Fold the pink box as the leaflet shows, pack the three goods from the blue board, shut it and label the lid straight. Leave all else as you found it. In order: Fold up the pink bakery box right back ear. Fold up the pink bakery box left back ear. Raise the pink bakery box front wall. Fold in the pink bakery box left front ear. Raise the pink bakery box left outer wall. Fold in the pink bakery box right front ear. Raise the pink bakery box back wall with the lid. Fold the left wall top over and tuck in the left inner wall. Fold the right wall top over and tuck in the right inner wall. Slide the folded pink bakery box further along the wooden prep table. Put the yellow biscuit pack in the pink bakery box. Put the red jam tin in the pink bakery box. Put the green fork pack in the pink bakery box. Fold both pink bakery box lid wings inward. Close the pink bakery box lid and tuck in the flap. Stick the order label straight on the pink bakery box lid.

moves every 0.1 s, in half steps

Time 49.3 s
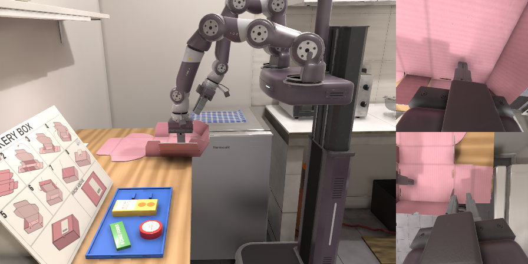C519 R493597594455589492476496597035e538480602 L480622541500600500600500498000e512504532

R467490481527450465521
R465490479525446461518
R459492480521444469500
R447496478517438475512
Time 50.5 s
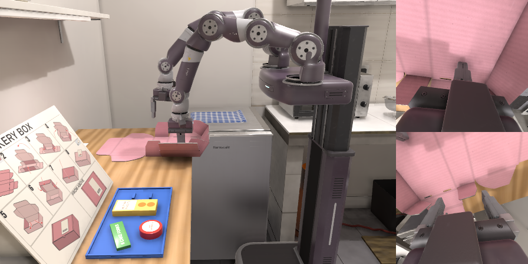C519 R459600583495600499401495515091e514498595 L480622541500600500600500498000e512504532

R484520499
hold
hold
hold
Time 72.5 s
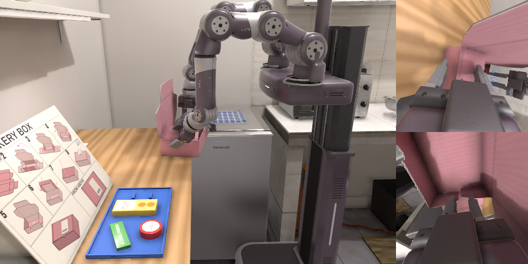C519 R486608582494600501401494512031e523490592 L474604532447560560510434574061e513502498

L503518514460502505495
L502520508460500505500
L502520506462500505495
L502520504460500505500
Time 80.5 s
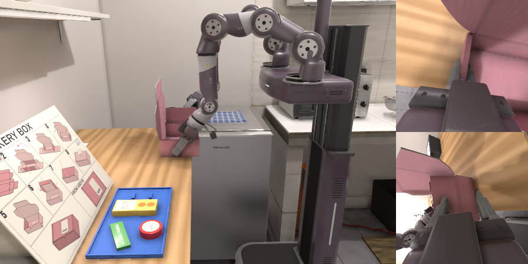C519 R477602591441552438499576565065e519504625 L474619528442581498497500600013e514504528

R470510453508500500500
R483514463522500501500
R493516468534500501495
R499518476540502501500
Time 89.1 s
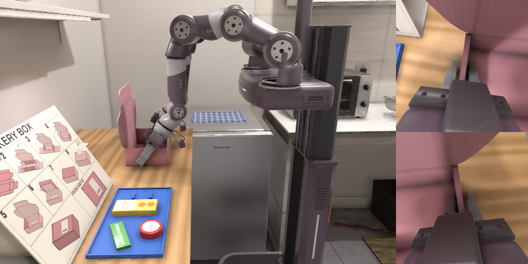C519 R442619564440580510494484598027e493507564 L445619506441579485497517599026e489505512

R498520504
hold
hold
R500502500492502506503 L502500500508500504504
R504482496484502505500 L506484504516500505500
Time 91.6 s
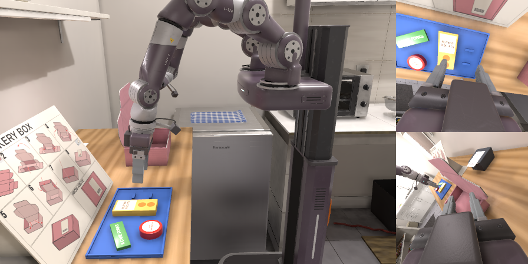C519 R441573571463534414429549550036e492494612 L458601445488599500497499600070e499487459

R490470500484470539500 L508530436
R490470502484470539503 L506524458
R490470502484468539500 L503512478
R492472504486468539500
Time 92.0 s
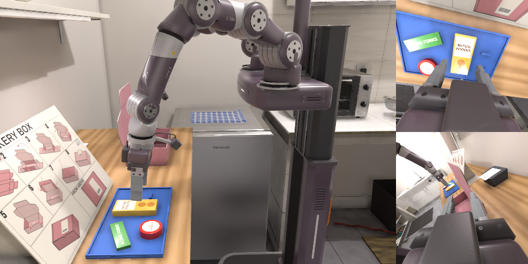C519 R438567571477516404409530527039e489504614 L459608433488599500497500600070e500493453

R492474502487470538500
R492476500487474534500
R484480491489478530500
R479484483491484522500
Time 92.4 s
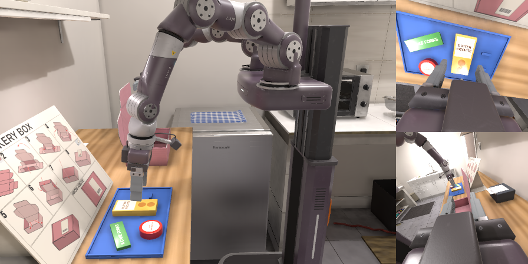C519 R435562571497503400400505503039e485515613 L459608432488599499497500600070e500493453

R477490475494490512500
R481494475
R489496486
hold
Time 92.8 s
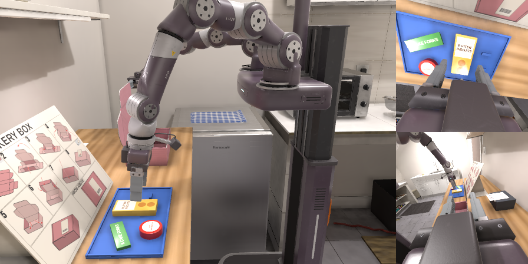C519 R431561567502500400400500498039e483520610 L459608432488599499497500600070e500493453

R502498500
hold
hold
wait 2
R504498502
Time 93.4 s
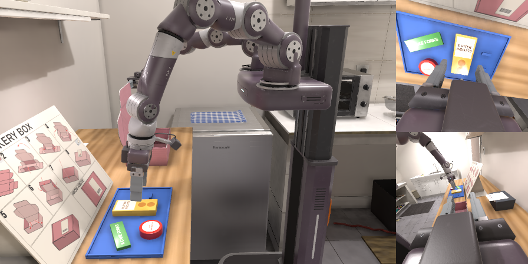C519 R430561566501500400400500499039e483520610 L459608432488599500497500600070e500493453

hold
hold
hold
L494522502
L486544503
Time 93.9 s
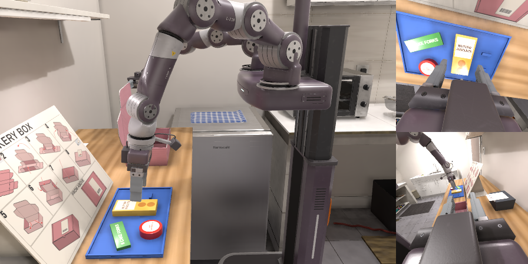C519 R431561567501500400400500499039e483520610 L459609432488599499496500600070e499494453

L486550503
L492544502
L498534500
L502524500
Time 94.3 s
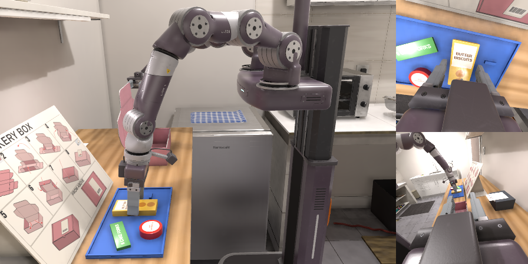C519 R430561567501500400400500499039e483520610 L456619433488599500497500600070e497503452

L504512502
hold
hold
L502498500500500500475
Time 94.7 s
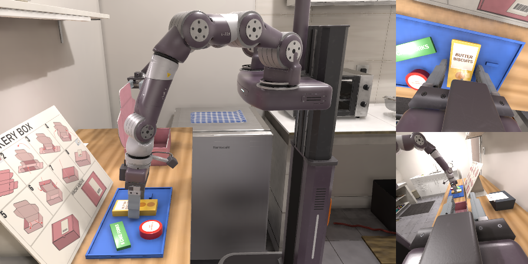C519 R431561567501500400400500499039e483520610 L456621433488599500496500600070e496505452

hold
L502498500
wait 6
L502496500
hold
hold
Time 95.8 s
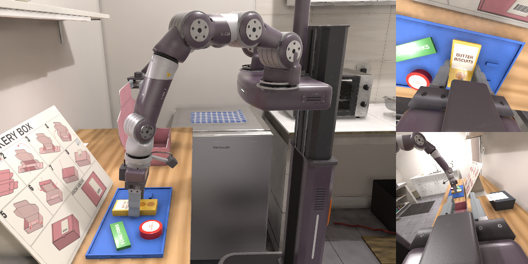C519 R431561567501500400400500499039e483520610 L456620433488599500496500600054e496505452

hold
L502454504
L501414514
L500410546
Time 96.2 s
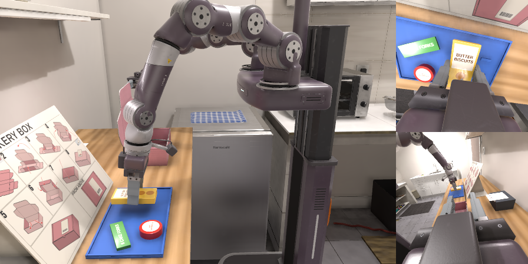C519 R431561566501500400400500499039e483520610 L456610434487599499496500600054e498497454

L501436580
L500456602
L500468610
L500474612
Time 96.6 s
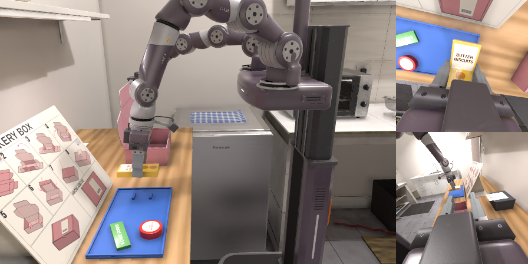C519 R431561567501500400400500499039e483520610 L456602455488599499496501600054e497485466

L500474610
L500476612
L498480612
L496484612
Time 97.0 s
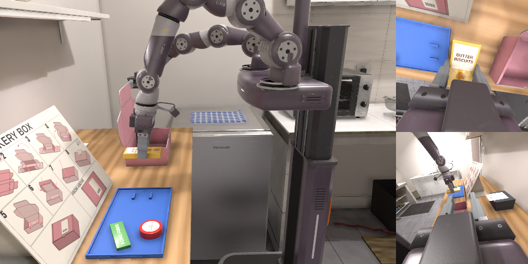C519 R431561567501500400400500499039e483520610 L455597478488599499496501600054e496480481

L496486612
L496490612
L494494614
L494498614
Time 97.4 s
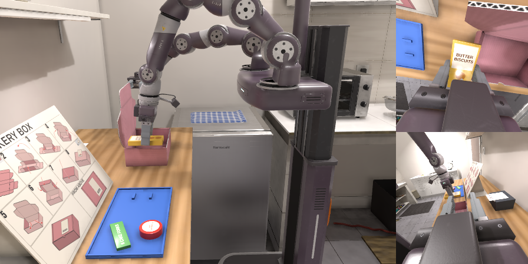C519 R431561567501500400400500499039e483520610 L454596501488599499496501600054e496479496

L494500612
L492502614
L492502612
L492502612
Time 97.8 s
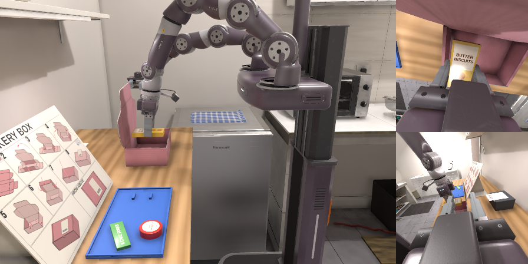C519 R431561567501500400400500499039e483520610 L452597524488599499496501600054e497482511

L492502610
L494502604
L494502592
L495502574
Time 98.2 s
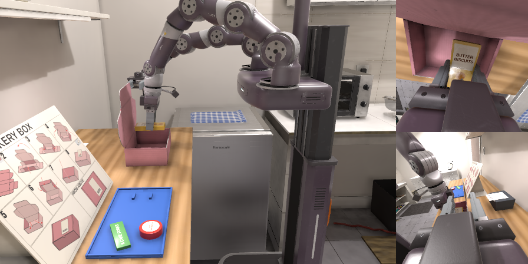C519 R431561567501500400400500499039e483520610 L450598544488599499496501600054e498487523

L498500552
L501500528
hold
L502498500
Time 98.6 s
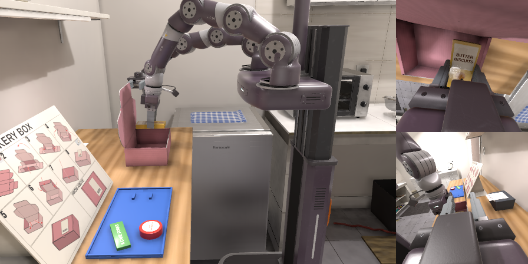C519 R431561567501500400400500499039e483520610 L450598550488599500497500600054e498490527

hold
hold
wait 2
L502496496
hold
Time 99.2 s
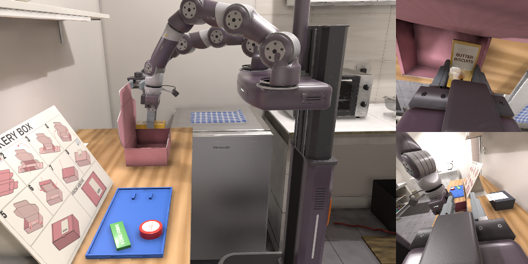C519 R431561567501500400400500499039e483520610 L450598550488599500497500600054e498490527

hold
L502498498
hold
L500518500
L498550500500498500500
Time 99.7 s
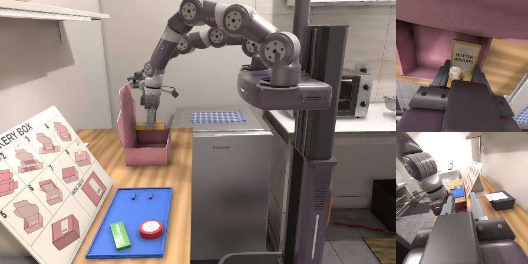C519 R431561567501500400400500499039e483520610 L449601550488599499496500600054e498491527

L498572500
L498572500
L500562500
L502552498
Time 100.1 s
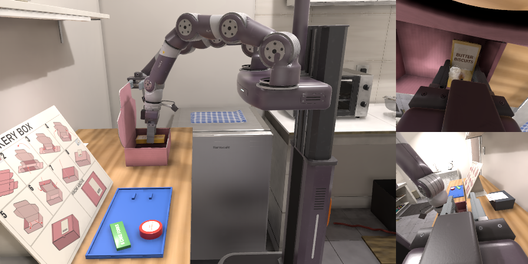C519 R430561567501500400400500499039e483520610 L448615550489599499496500600054e494503529

L504542498
L504532498
L502520498500500502510
L502508498500500502509
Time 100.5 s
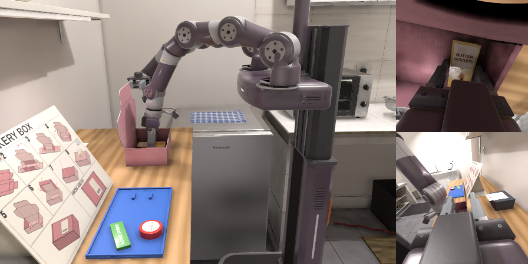C519 R431561567501500400400500499039e483520610 L449621550488599499496500600064e494509530

hold
hold
hold
hold
L502452496
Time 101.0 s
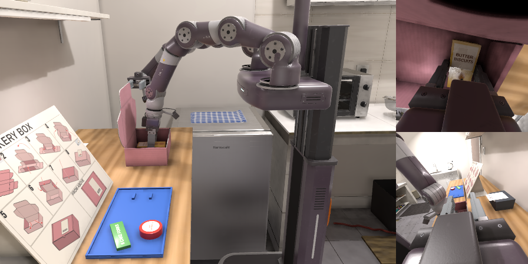C519 R431561567501500400400500499039e483520610 L449621550488599499496500600063e494509530

L506408492
L511386484
L517396471500500498500
L516422441500498498500
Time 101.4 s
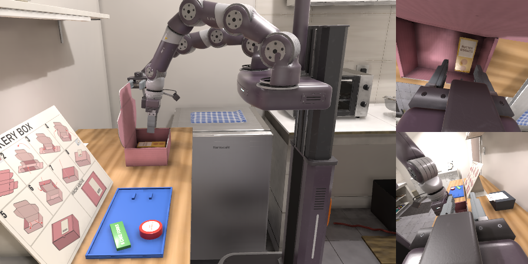C519 R431561567501500400400500499039e483520610 L451599546487599500496499600063e498491526

L516454409500496498500
L512480388
L511492384498496498500
L511498384498496498500
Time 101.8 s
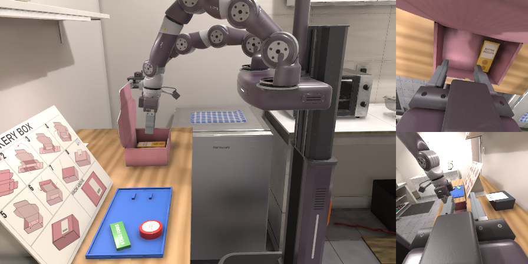C519 R431561567501500400400500499039e483520610 L452595527488599500493499600063e498482514

L511498384498496500500
L511496382498496500500
L513496384498494500500
L513498384
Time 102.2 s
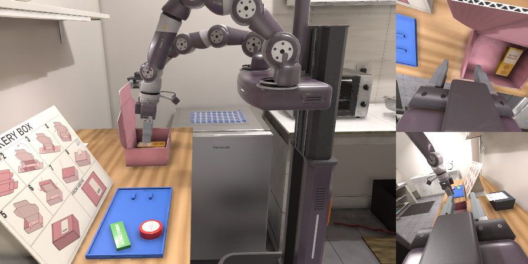C519 R431561567501500400400500499039e483520610 L454595501488599499490500599063e497479500

L513500384500496500500
L515500384500496500500
L519502385498496500503
L525504385498496498500
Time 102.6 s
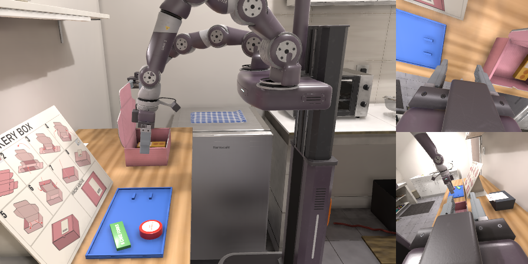C519 R431561567501500400400500499039e483520610 L456596478488599499488499599066e498478485

L527506385498496498500
L528508387498496500500
L528508387498496500503
L526508387498496500500
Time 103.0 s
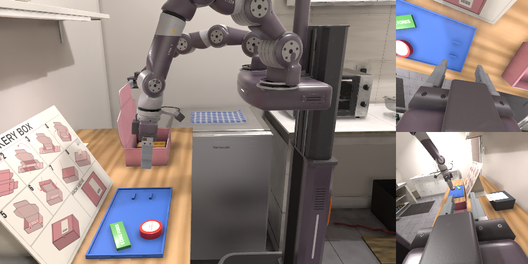C519 R431561567501500400400500499039e483520610 L461597455488599499485499599069e501479470

L527508385498496500500
L526508387498496500500
L528506387498496500500
L528510389498496500500
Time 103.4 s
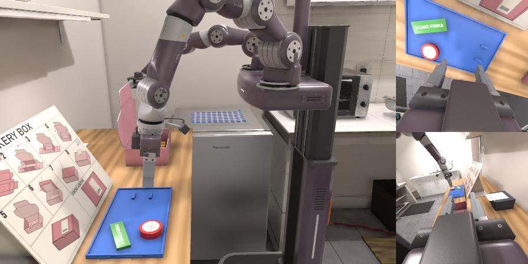C519 R431561567501500400400500499039e483520610 L466599431488599499482499598069e505483455

L526516391498496500503
L524526403498496500500
L521532419498496500500
L516530439498496500500
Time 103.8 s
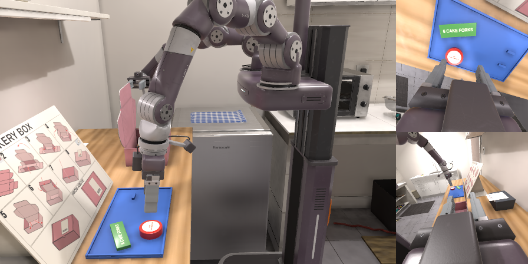C519 R431561567501500400400500499039e483520610 L470605413488599498480499598072e509492444

L512524458498496500500
R504498502 L509514478
hold
hold
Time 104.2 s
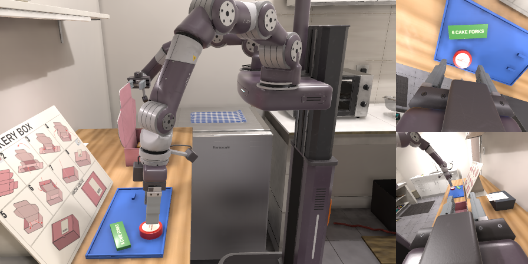C519 R431561567501500400400500499039e483520610 L471608408488599498478500598072e510496440

hold
hold
hold
L500498502
L502498504
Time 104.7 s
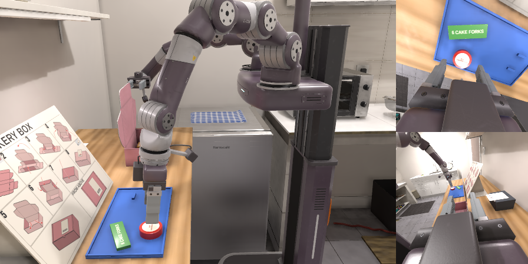C519 R431561567501500400400500499039e483520610 L471608408488599497478500598072e510496440

hold
hold
hold
L500522502
L498544502
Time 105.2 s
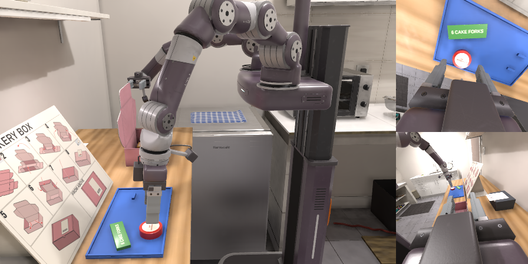C519 R431561567501500400400500499039e483520610 L471609409488599497478500598072e509497440

L500552502
L502542500
L504534502
L502522502
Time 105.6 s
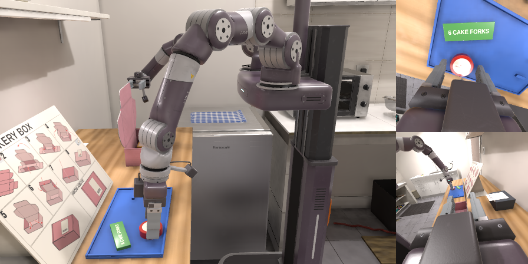C519 R431561566501500400400500499039e483520610 L471619409489599498478500598072e508505439

L502512502
hold
hold
L502496502500500502473
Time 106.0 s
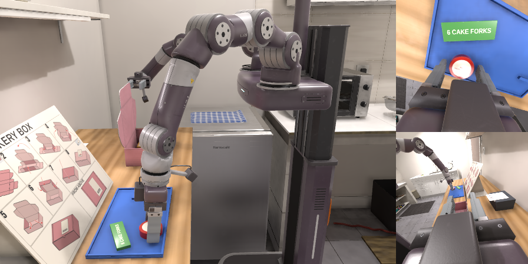C519 R431561567501500400400500499039e483520610 L471621409488599497478500598072e508507439

hold
L502498500500500500500
L502498500
hold
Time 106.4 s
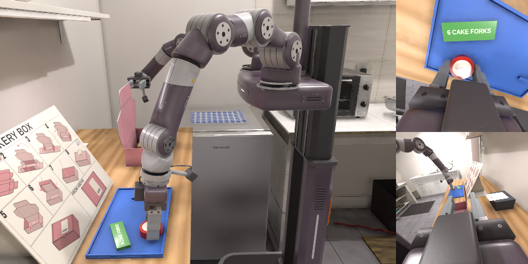C519 R431561567501500400400500499039e483520610 L471621409488599497478500598054e508507438

hold
L502454506
L499414516
L490412546500502500500
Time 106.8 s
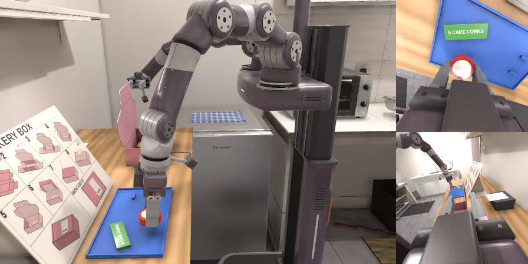C519 R431561566501500400400500499039e483520610 L470610411488599497478500598054e509499440

L485440581500504500500
L480464601500506500500
L478476607502506500500
L478482611502506498500
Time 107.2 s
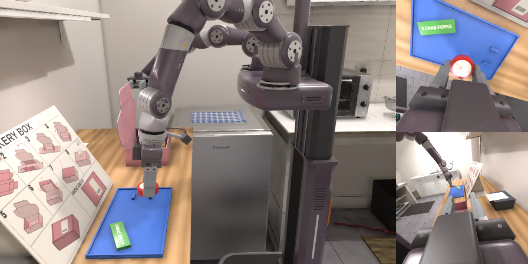C519 R431561567501500400400500499039e483520610 L466603431488599497482501598054e505488452

L478480609
L480480609502504500500
L480482609502506500500
L478482609502506500500
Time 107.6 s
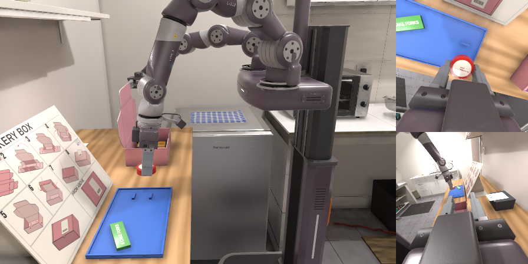C519 R431561567501500400400500499039e483520610 L461600453488599497485501599054e501483465

L478482609502506500500
L478484609502506500500
L478484611
L480488611502504500500
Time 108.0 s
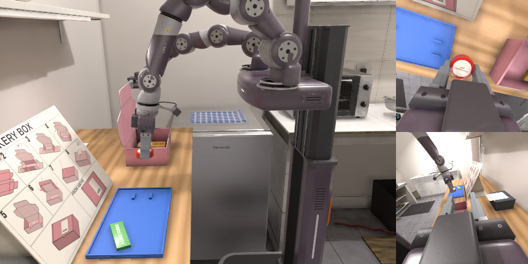C519 R431561567501500400400500499039e483520610 L457597476488599498488501599054e498480480

L482490611502506502500
L482494609502506502500
L482496611502506500500
L482500611
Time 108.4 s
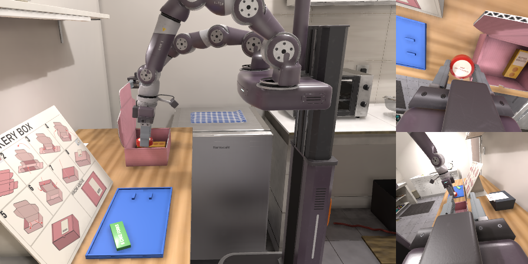C519 R431561567501500400400500499039e483520610 L453596499488599499492501600054e497480495

L482502609502504500500
L484504599502504502500
L489506588502504502500
L491504570502504502500
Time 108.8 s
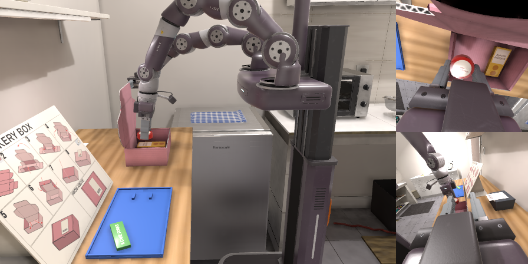C519 R431561567501500400400500499039e483520610 L450598518488599499495500600054e496483507

L494502550
L497500526
hold
hold
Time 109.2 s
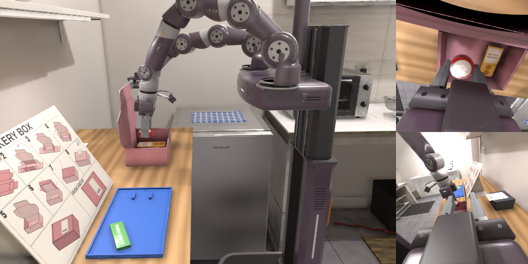C519 R431561567501500400400500499039e483520610 L449598523488599500495500600054e496485511

L502496498
hold
hold
L502498498
L502498496
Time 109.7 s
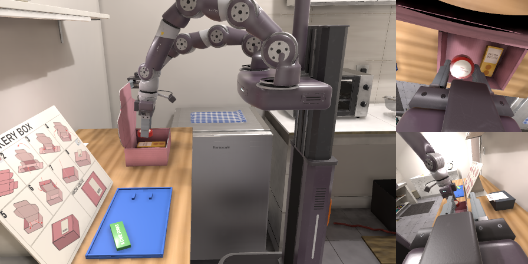C519 R431561567501500400400500499039e483520610 L449598523487599500495500600054e496485511

hold
hold
hold
L492532498
L482566497
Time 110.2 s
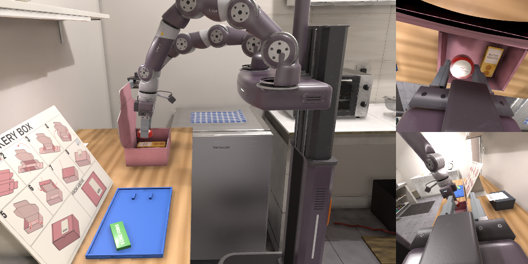C519 R431561567501500400400500499039e483520610 L448600523488599500495500600054e495487511

L478578497
L480568499
L488556498
L494548498
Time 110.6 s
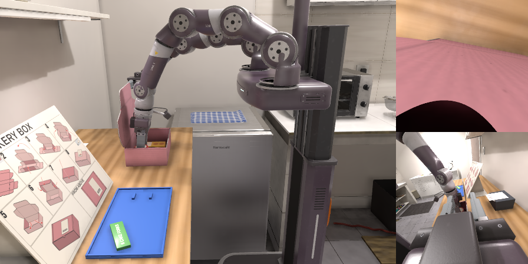C519 R430561567501500400400501499039e483520610 L444615523488599499495500600054e490501512

L498536498
L502528498500502500510
L502514498500502500509
hold
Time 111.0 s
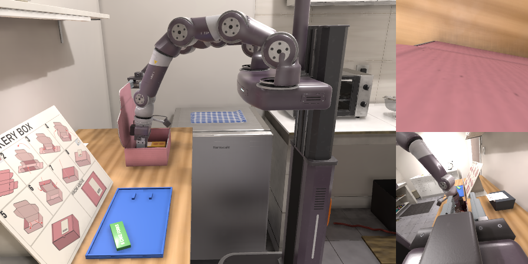C519 R431561567501500400400500499039e483520610 L443621523488599500496500600063e488507512

hold
hold
hold
L508454498
L516412495
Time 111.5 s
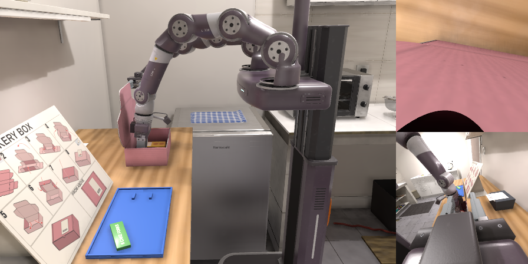C519 R430561567501500400400501499039e483520610 L444615523487599500496500600063e489504512

L532392491500498500500
L547402482500494500500
L542424460500478498500
L532448437500462498500
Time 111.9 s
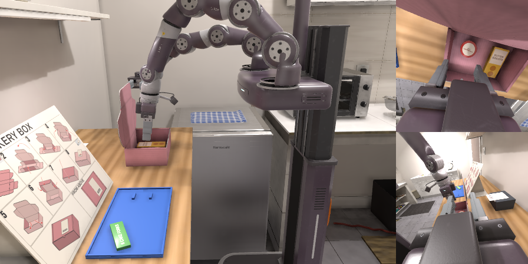C519 R431561567501500400400500499039e483520610 L451598517487599499486499599063e496484509

L519472425500450498500
L511490420500446498500
L509496418498444498500
L509496420498444500500
